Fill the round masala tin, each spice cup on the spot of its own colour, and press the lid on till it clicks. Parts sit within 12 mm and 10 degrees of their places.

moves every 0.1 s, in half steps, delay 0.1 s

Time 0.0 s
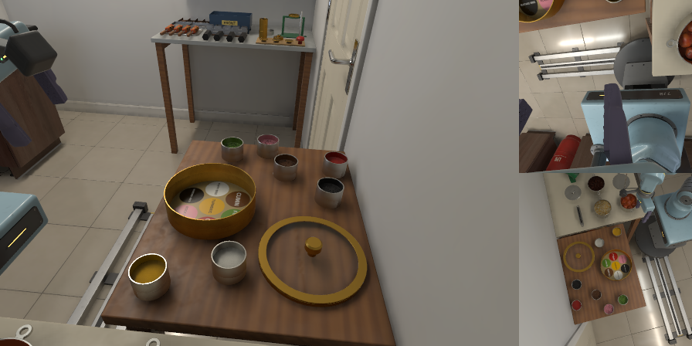C536 R437544326517597516498516401072e357458330

hold
B500504500
B500515500
B500529500
B500541500
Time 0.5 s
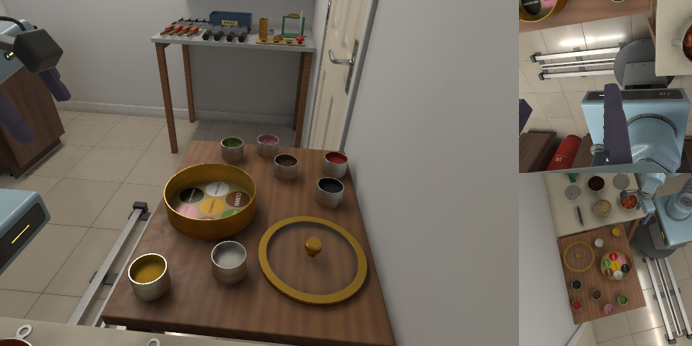C536 R437544330517597516498516401072e357458332

B500551500
B500556500
B500557500
B500553500
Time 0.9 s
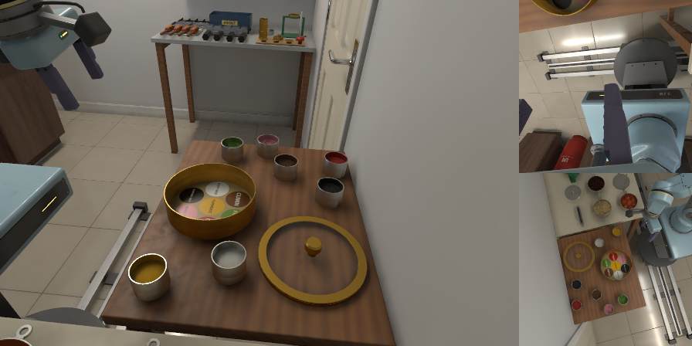C536 R439544349517597516498516401072e359458353

B500546500
B500536500
B500522500
B500509500
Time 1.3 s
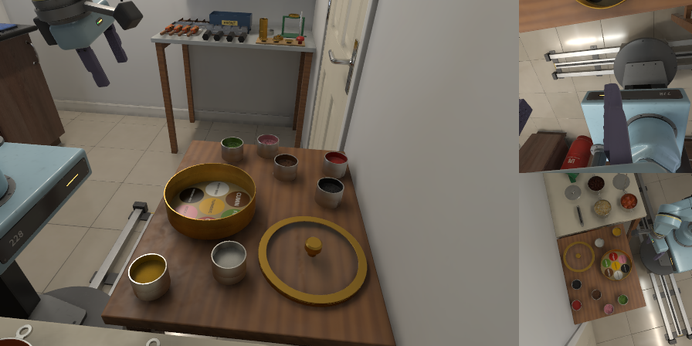C536 R441544372517597515498516401072e361458374

hold
hold
hold
hold
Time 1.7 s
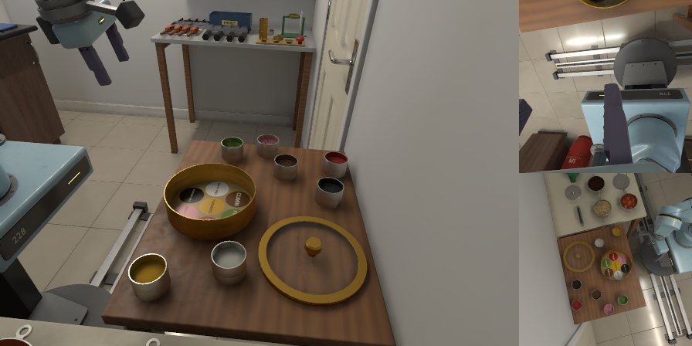C536 R441544372517597516498516401072e361458376

hold
R516510484499500498460
R533520468496502495460
R550532454496504493460
R558536447496504493460
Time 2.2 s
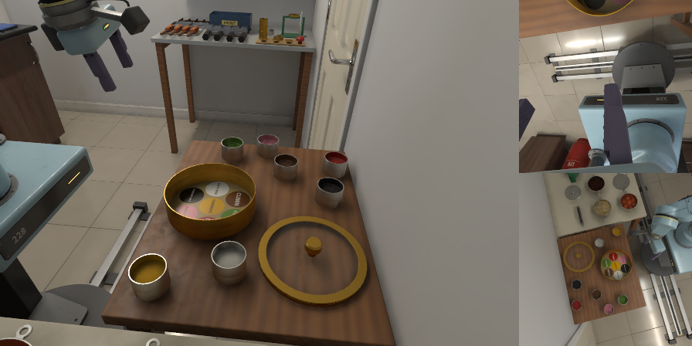C536 R444547369518597514498515401065e365457372

R564540440494502494462
R564540438493502492500
R562542441495504491500
R561544444495504491500e564522447
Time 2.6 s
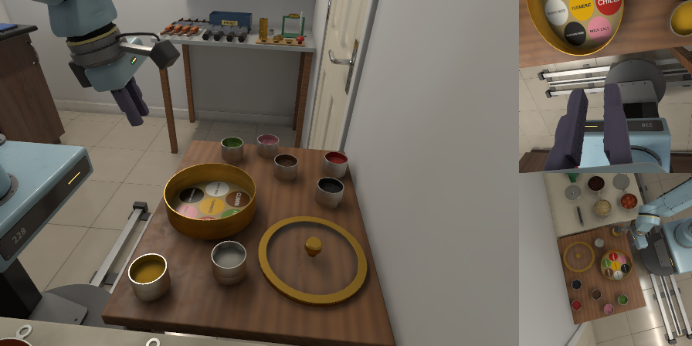C536 R456554358523597511497512401017e379459354

R561548444493502492500e568524464
R559552444493502492500e571526478
R557554445493504492500e571528487
R554556448493504492500e571530491
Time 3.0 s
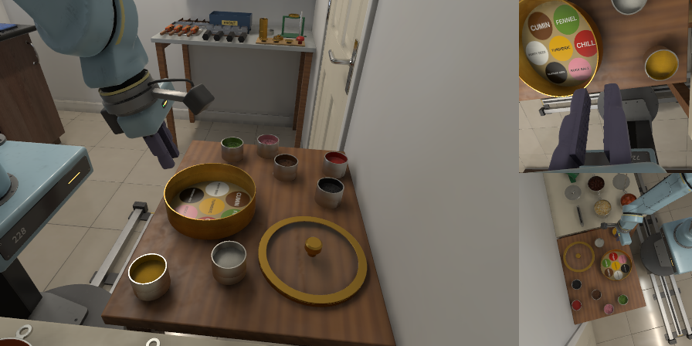C536 R471566344529595506495508400014e394465345

R553562451493502492500e571534493
R551566451493502492500e573540492
R546570455493504492500e570542489
R541570459492504490500e565544487
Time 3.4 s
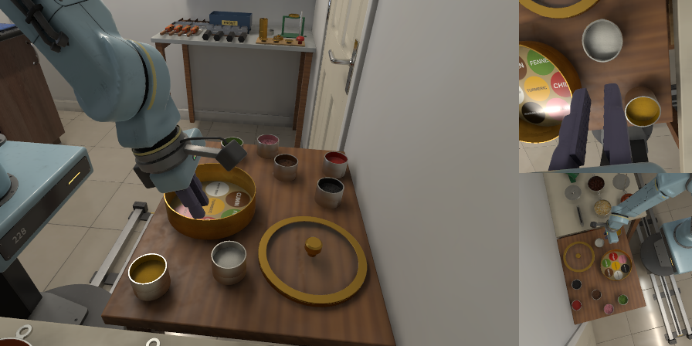C536 R483579334535594501493504400014e410472343

R532560468495502491500e552540487
R522546478496502493500
R511524488
hold
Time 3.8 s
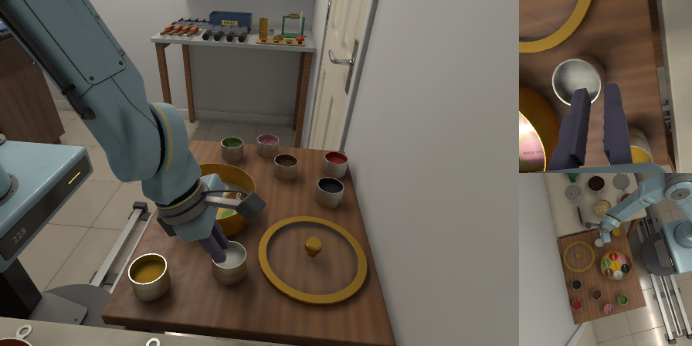C536 R490591327540592497491501400014e421481340

hold
hold
R503520509
R503538516
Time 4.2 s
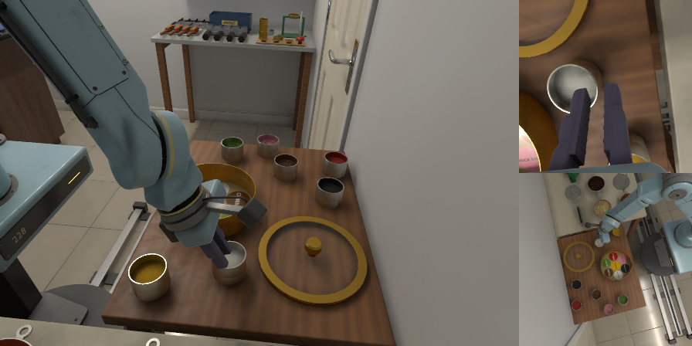C536 R491593326541591496490500400014e422482339

R502544512
R499534504
R501522502
R501510504
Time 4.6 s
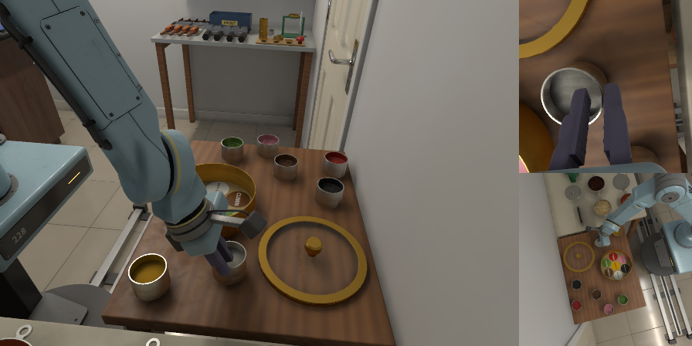C536 R491601328541591496490500400014e427486338

R499502504
hold
R500500500
R500500500500500500486
